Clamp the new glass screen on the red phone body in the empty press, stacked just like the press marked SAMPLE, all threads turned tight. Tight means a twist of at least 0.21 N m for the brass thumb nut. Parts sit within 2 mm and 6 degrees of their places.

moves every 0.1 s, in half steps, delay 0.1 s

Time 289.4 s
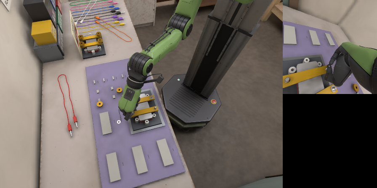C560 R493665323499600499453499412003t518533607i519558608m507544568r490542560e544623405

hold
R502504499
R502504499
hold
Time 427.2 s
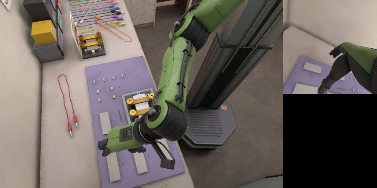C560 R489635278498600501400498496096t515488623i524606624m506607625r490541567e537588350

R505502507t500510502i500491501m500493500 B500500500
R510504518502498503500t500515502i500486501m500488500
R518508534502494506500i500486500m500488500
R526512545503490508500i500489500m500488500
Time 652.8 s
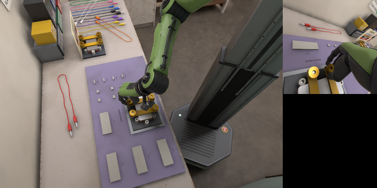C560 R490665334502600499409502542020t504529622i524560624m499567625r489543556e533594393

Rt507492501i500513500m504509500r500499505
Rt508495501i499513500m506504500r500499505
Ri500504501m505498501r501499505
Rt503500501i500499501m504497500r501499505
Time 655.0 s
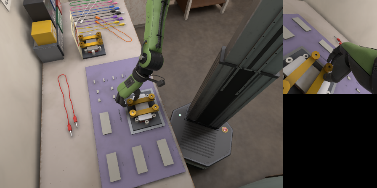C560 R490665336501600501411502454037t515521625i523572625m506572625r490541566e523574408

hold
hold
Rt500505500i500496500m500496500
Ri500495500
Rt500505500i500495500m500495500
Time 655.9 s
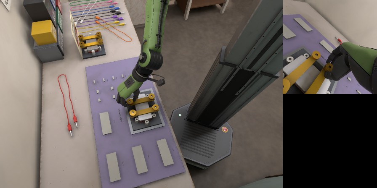C560 R490665336502600500412502453023t515528625i523566626m506566625r490541566e523574408

Rt502516495i499491497m500493497r500500499
Rt504532487i498484494m499486493r500500497
R502500499t506542478i497477491m498480490
Rr500500497
Rt506541479i496476491m500480491r500500497
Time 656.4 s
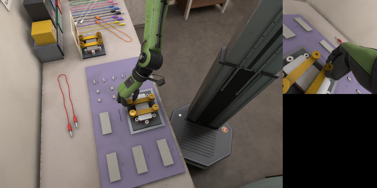C560 R490665336502600501411502453017t514531624i524564625m505563624r490541564e523574408

Ri496476490m501482491
Rr500500497
hold
R501498497500504500500t507541478r500501497
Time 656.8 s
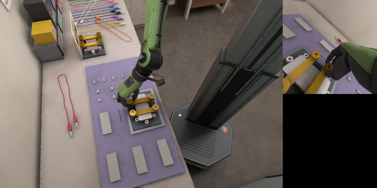C560 R490665336502600501411502454016t514531624i527563625m503562624r490541561e523574408

R499498498502526499500i493481492m503481491r500501497
R499498498502552499500
R499498498502566499500
R501500497500568500500t511541478i494479491r499501499
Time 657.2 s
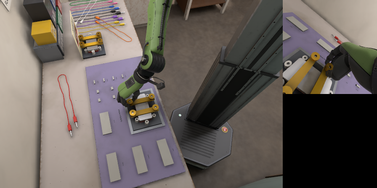C560 R490665336502600501405502470016t511531624i526562625m509564625r490542557e526578406

R501500494500568500500
R501500497500568500500t516541478m494479489
R501498497501568502500t520541478
R502498499501564502500t524541478m494477488
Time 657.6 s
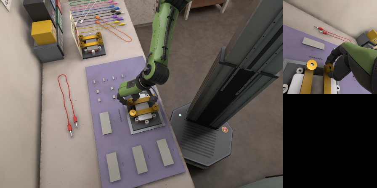C560 R490665336502600499401502517014t503532622i525559624m511564625r489543556e531589399

R503500501501542502500t527541478i496484493r500501500
Rt519541480i495482492m498478490
R504498499502504499500
Rt520540480i495481492m500478490
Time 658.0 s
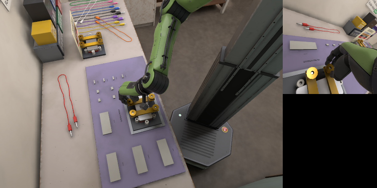C560 R490665336501600499411501545010t499535621i525558624m505562624r489543556e533594393

Rt521534483i497478491
Rt515519490i497479491m498482491
R504498495500500500500t515520489 B500500500
Rm503479488
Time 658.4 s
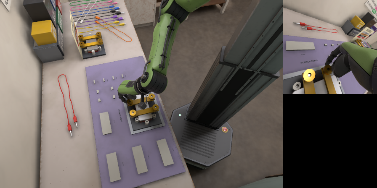C560 R489665337501600501411501547000t504555615i526555624m502558625r489544556e533594393

Rt513520488i491484492m500477487
Ri491485493m498476487
hold
Rt511519488i494483492m497475486
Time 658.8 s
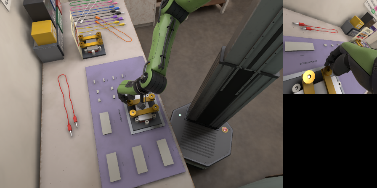C560 R488665337500600501412500547000t509557615i525552624m507560627r489544556e533594393

R510496493t510519488m496474485
hold
Rt509517490i495483492m496475487
Rt507501498i498494496m497486492r501498503
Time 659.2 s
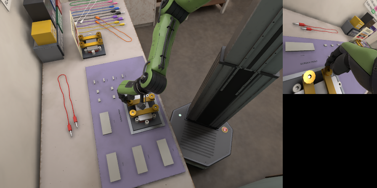C560 R488665337500600501412500547000t510558616i524552624m508561627r489544556e533594392

Rt505477506i501510500m499502497r501497506
Rt503465507i502520501m499512499r500499507
Rt503459509r500498507
Rt504453510r500499505
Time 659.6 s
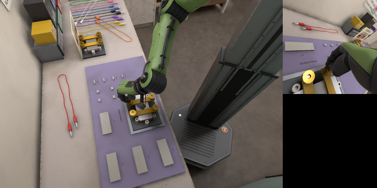C560 R488665338500600501412500547000t513556614i524561624m507564625r490541561e533594393

Rt504448510
Rt505444509m500500499
Rt505441509
Rt502441508
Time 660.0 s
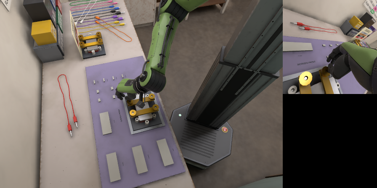C560 R487665339500600502412499548008t516550614i524573626m507573626r490540566e533593393

R517500479t504442507
Rt505441507
Rt507440506
Rt505439506
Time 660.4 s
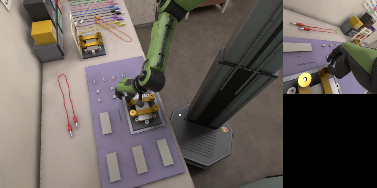C560 R487665339500600502412499548009t515548616i524573626m507572625r490540566e533593393

R520502479497496499500t503439505
R522504475497490499500t502439505
R526504475496472498500t500440504
R531502474495454496500t500441503
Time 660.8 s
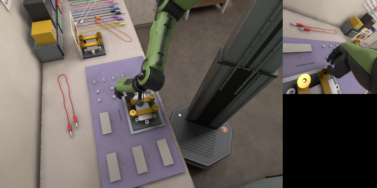C560 R486664339500600501411500546011t514546618i524573626m507572625r490540566e532593394

R532500476498446497500t503440503
R533498477498444497500t503441503
R537500480497446499500t506442503
R541502479497446499500t506445502
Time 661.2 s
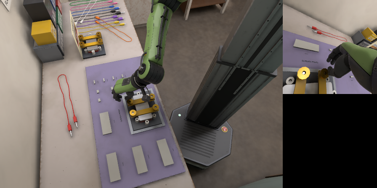C560 R485664338502600501401502515015t511543620i524573626m507572625r490540566e529586400

R541506479497446499500t508451501
R536510482498446501500t509471498
R524514496498448501500t501517501
R510518508498456501500t499528502
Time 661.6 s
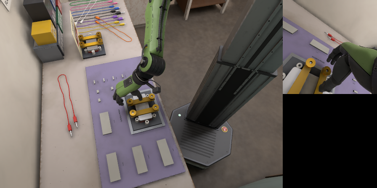C560 R489663335502600501403502477067t516491623i524573626m507572625r490540566e526579405

R490516517499474498500t499526501
R482514512
Rt500506499
hold
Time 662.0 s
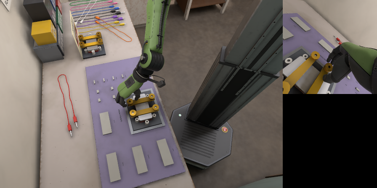C560 R490665337502600501410502457039t515518625i524573626m507573625r490540566e524575407

hold
Rt500502500
R496500498t500501500
hold
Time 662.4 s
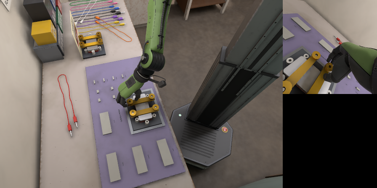C560 R491665336501600501409502458036t515521624i524573626m507573625r490540566e524575408

R497502499
R498500497
Rt500499500
Rt500499500
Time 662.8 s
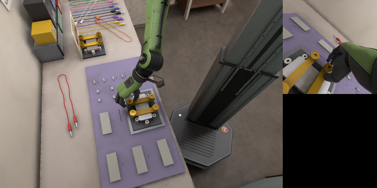C560 R490665336501600501409502458036t515522624i524573626m507573625r490540566e524575407

R498502501500498500500
hold
R500500500500500500500
R500500500
